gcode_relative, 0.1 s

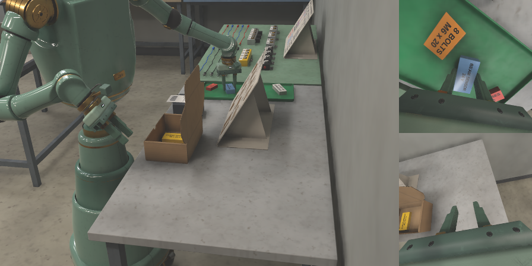R 406 -291 226, 62 28 -74, 39 -92 -2, 36. L 247 644 23, 1 0 -100, -77 -63 -1, 39. Base. Camera 1200 -1146 805, -48 75 -45, 85 52 -4

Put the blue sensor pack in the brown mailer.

T2 G91 G1 X0.1 Y0.0 Z6.4 A0.0 B0.0 C0.0 S24.8
